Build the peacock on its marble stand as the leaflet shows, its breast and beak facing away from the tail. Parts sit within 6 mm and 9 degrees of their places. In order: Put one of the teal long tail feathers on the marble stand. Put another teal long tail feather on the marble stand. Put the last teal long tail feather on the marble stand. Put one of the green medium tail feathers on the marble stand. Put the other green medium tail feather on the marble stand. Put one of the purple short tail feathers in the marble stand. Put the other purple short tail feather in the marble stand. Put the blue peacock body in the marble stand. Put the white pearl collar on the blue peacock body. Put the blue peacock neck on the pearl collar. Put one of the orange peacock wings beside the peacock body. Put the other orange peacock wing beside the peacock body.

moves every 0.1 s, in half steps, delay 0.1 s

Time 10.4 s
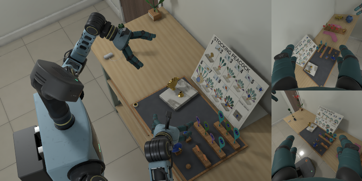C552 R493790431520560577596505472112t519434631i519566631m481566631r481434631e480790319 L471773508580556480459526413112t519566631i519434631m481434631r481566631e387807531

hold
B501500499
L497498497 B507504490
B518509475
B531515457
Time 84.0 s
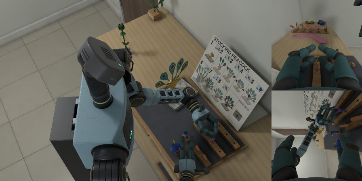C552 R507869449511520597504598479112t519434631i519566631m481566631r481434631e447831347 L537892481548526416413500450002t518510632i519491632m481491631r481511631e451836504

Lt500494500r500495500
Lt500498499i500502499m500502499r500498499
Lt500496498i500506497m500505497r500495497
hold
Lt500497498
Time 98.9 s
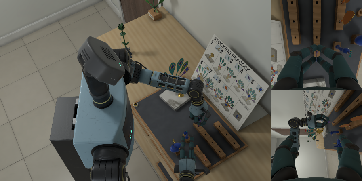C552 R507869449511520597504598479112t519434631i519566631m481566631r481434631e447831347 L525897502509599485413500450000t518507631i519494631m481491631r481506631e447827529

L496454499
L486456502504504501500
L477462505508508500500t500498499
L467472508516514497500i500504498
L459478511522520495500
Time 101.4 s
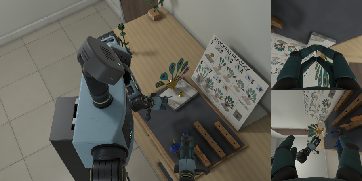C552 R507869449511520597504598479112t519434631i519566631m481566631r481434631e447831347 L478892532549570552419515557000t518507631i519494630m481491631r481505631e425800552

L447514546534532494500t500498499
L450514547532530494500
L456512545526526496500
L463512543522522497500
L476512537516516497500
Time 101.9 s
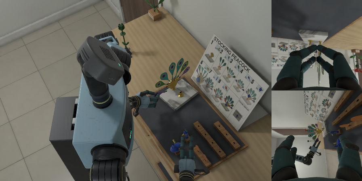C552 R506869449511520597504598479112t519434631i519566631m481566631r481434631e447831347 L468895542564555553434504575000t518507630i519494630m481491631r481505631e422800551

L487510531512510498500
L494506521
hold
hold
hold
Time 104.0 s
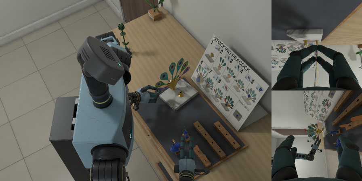C552 R506869449512520597504598479112t519434631i519566631m481566631r481434631e447831347 L472899551568551552439499580000t518507630i519494630m481491631r481505631e424801551

L503500501
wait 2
Lt500499500i500502499m500503499r500497499
Lt500505501i500495500m500497500r500504500
Lt500512501i500487500m500491500r500512500
Lt500513500i500485500m500489500r500514500
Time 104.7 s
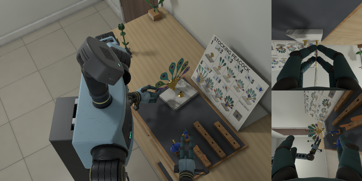C552 R506869449512520597504598479112t519434631i519566631m481566631r481434631e447831347 L472899551568551552439499580005t518512631i519491631m481489631r481508631e424801551

Lt500509500i500489500r500512500
hold
hold
hold
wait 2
L494492495
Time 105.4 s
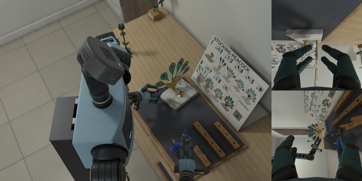C552 R506869449512520597504598479112t519434631i519566631m481566631r481434631e447831347 L472899551568551552439499580025t518520631i519480631m481480631r481520631e424801551

L488480489
L480470475499500503500
L475466460
L478470444494500508500
L485480433488500516500
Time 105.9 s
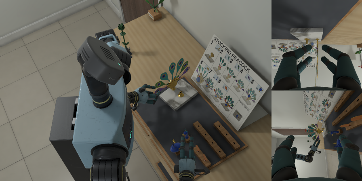C552 R506869449511520597504598479112t519434631i519566631m481566631r481434631e447831347 L468894546567554552439499579025t518520631i519480631m481480631r481520631e424797553

L496490428481498527500
L504496432477498534500
L509498434477496539500
L513498435477496541500
L516498432475496541500
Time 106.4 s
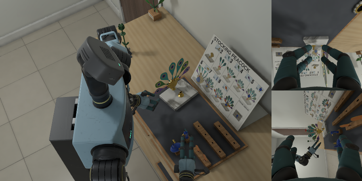C552 R506869449512520597504598479112t519434631i519566631m481566631r481434631e447831347 L468893532550574544438495578025t518521631i519480631m481480631r481520631e428794555

L521498426475498539500
L525498421473500540500
L532498415472504538500
L538496406470508537500
L544494400469512535500
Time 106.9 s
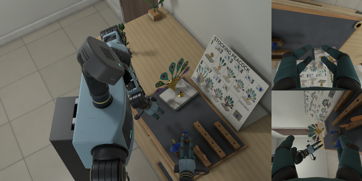C552 R507869449512520597504598479112t519434631i519566631m481566631r481434631e447831347 L473893515526592529440492580025t518521631i519480631m481480631r481520631e432798555

L549494396466514532500
L555494395466514532500
L559494393467512529500
L564496390470510526500
L564498392479506521500
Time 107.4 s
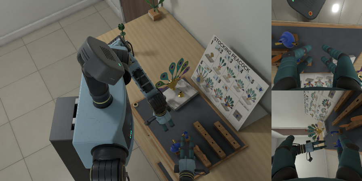C552 R507869449512520597504598479112t519434631i519566631m481566631r481434631e447831347 L484893493506600506449498586025t518521631i519480631m481480631r481520631e438812547

L561504399487504512500
L549512415494502506500
L535526439
L522534462
L511540482
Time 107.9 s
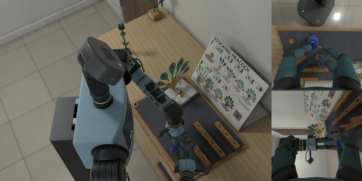C552 R507869449512520597504598479112t519434631i519566631m481566631r481434631e447831347 L494896476499600500450500587025t518521631i519480631m481480631r481520631e446825533

L504534492
L499522498
hold
hold
hold
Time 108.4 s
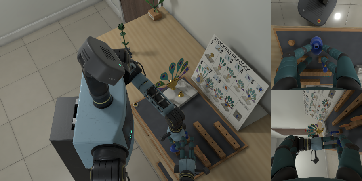C552 R507869449511520597504598479112t519434631i519566631m481566631r481434631e447831347 L495901476500600500450500587025t518521631i519480631m481480631r481520631e446826531

hold
Lt500495500i500504500m500505500r500495500
L500498500
Lt500495500i500504500m500505500r500495500
L499498498t500495500i500504500m500505500r500495500
Lt500495500i500504500m500505500r500495500
Lt500495500i500504500m500505500r500495500
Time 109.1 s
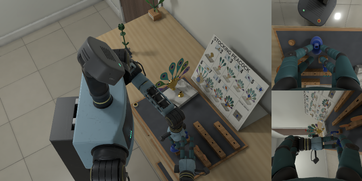C552 R507869449511520597504598479112t519434631i519566631m481566631r481434631e447831347 L495901476500600500450500587013t518514631i519484631m481486631r481514631e446826531

Lt500495500i500504500m500505500r500495500
Lt500499500i500499500m500505500r500495500
Lm500505500r500495500
Lm500505500r500495500
Lt500496499i500505499m500503499r500497499
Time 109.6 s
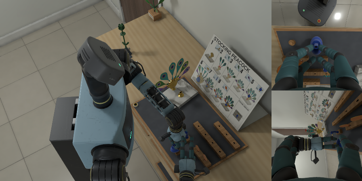C552 R507869449511520597504598479112t519434631i519566631m481566631r481434631e447831347 L495901475500600500450500587010t518511631i519485631m481492631r481508631e446826531

Lt500493497i500510497m500507496r500493496
L498494501t500490496i500515495m500511494r500488494
L498482501m500511494r500488494
L498468501
L498454501
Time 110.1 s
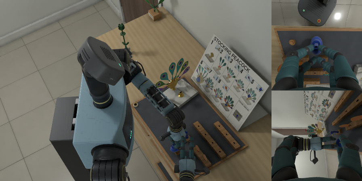C552 R507869449511520597504598479112t519434631i519566631m481566631r481434631e447831347 L495898476500600500450500587006t518509631i519487631m481494630r481506630e446826532

L500448506500494500500
L502452514499486498500
L506458525500476500500
L506464534500468500500
L506468540499462503500
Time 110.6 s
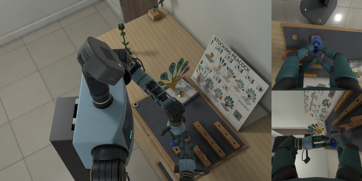C552 R507869449511520597504598479112t519434631i519566631m481566631r481434631e447831347 L496889479500600500441500580005t518509631i519487631m481494630r481506630e445823536

L507470544499456503500
L507470548499452503500
L505472551499450503500
L504474553499452503500
L505474557499452503500
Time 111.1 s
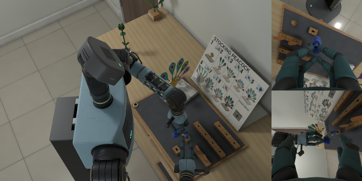C552 R507869449511520597504598479112t519434631i519566631m481566631r481434631e447831347 L497883489499600498417500556004t518508631i519488631m481494630r481506630e441819540

L505474563499452503500
L506474567499450503500
L506474572499450503500
L505476576499452503500
L503478583500452500500
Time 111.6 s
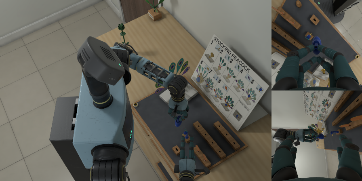C552 R507869449511520597504598479112t519434631i519566631m481566631r481434631e447831347 L499878503498600495403499524004t518508630i519488631m481494630r481506630e436812546

L503480589500452500500
L502482594500450500500
L501486598499450498500
L501492602501452497500
L499498605503452497500
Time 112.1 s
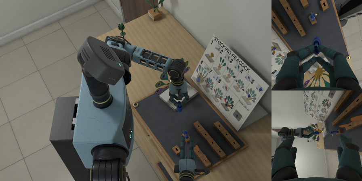C552 R507869449511520597504598479112t519434631i519566631m481566631r481434631e447831347 L500875523500600494401499489003t518508630i519488631m481494630r481506630e429806550

L499506605503452497500
L499514605503450497500
L498520601504452499500
L499528597504454499500
L499534590504458499500
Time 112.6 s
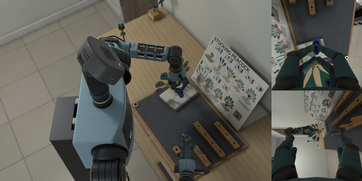C552 R507869449511520597504598479112t519434631i519566631m481566631r481434631e447831347 L501878545503600495411501455003t518508630i519489631m481494630r481506630e425806548

L499540582502462499500
L498540566502472499500
L497538545502482499500
L498530526502490499500
hold
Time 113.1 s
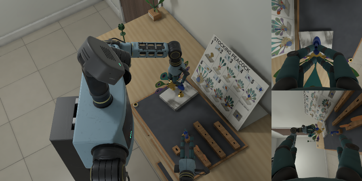C552 R507869449512520597504598479112t519434631i519566631m481566631r481434631e447831347 L501886558504600497421501439003t518508630i519489631m481494630r481506630e427809547

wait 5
L499498496
hold
hold
L498502494501496497500
L498506492501494497500
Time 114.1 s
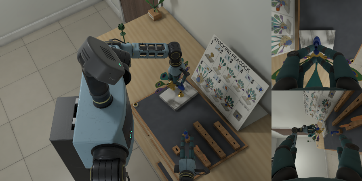C552 R507869449511520597504598479112t519434631i519566631m481566631r481434631e447831347 L502887559505600497422502438002t518508630i519489631m481494630r481506630e427809547

L498508492501494497500
L496510495
L497510497
L497510499
L499508498
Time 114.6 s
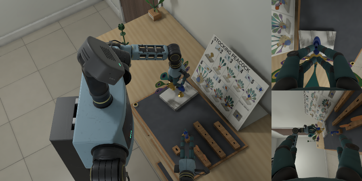C552 R507869449511520597504598479112t519434631i519566631m481566631r481434631e447831347 L501889558506600498423503436002t518508630i519489631m481494630r481506630e427811546

L499510498t500494498i500512495
L497512499
L497516499
L497520497
L497522499
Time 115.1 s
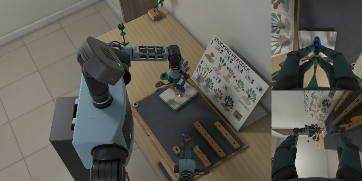C552 R506869449512520597504598479112t519434631i519566631m481566631r481434631e447831347 L501892558506600498423503436000t518506630i519493629m481494630r481506630e428812545

L497516499t500494497m500512494r500488494
L496516499
hold
hold
hold
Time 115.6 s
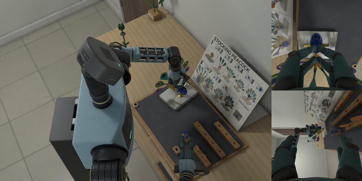C552 R506869449512520597504598479112t519434631i519566631m481566631r481434631e447831347 L501893558506600498423503436000t518505629i519493629m481494630r481506630e428812545

L497506499
hold
hold
hold
L501502502
L503500503500504500500
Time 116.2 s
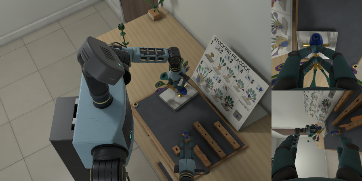C552 R507869449511520597504598479112t519434631i519566631m481566631r481434631e447831347 L501894558506600498423503436000t518505629i519493629m481494630r481506630e428813544

L506500505500510500500
L508500506502518499500
L508500506502526499500
L506498505500532500500
L503498503500532500500
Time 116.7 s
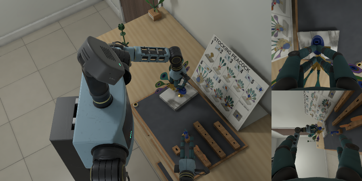C552 R507869449512520597504598479112t519434631i519566631m481566631r481434631e447831347 L503895559506600498417503445000t518505629i519493629m481494630r481506630e430812546

L503498501500530500500
L502498499500520500500t500497500i500504499m500508497r500492497
Lt500499500i500501500m500504498r500495498
L497498499500504500500
Lm500505498
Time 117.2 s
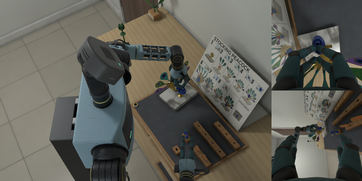C552 R507869449511520597504598479112t519434631i519566631m481566631r481434631e447831347 L504894560505600496409503459000t518505630i519492630m481494631r481506631e432811547

hold
hold
hold
hold
hold
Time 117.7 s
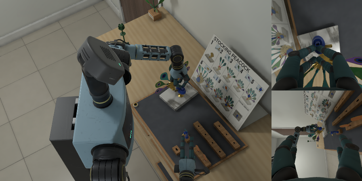C552 R507869449511520597504598479112t519434631i519566631m481566631r481434631e447831347 L504894560505600496409503459000t518505630i519492630m481493631r481506631e432811547

hold
hold
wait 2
L495498497507490502500
L491496497512480505500
L486494496515472508500
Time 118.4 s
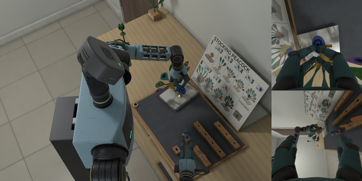C552 R507869449511520597504598479112t519434631i519566631m481566631r481434631e447831347 L503894560504600499411503455000t518505630i519492630m481493631r481506631e431811547

L484492495515470508500i500503499m500506498r500494498
L488494495510476505500t500497499i500504498m500508497r500492497
Lt500496499i500506498m500509496r500491496
Lt500495498i500507497m500510495r500490495
Lt500494498i500508497m500512495r500489495
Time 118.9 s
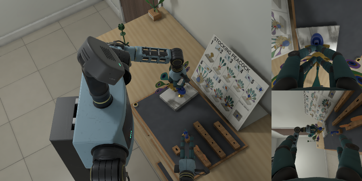C552 R507869449511520597504598479112t519434631i519566631m481566631r481434631e447831347 L501894560500600506418503443000t518505630i519492630m481494631r481506631e430811546

Lt500494497i500509496m500513494r500487494
Lt500499500i500501500m500505498r500495498
Lt500501500i500499500m500502499r500498499
Lt500508501i500494501m500494500r500505500
Lt500514501i500489501m500487500r500513500
Lt500515501i500488501m500485500r500515500
hold
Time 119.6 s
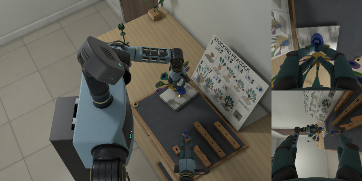C552 R507869449511520597504598479112t519434631i519566631m481566631r481434631e447831347 L501894560500600506418503443017t518517631i519484631m481484631r481515631e430811546

Lm500494500
Lt500501500m500498500r500502500
hold
L497496499
hold
L497492499e500492508
L497484497
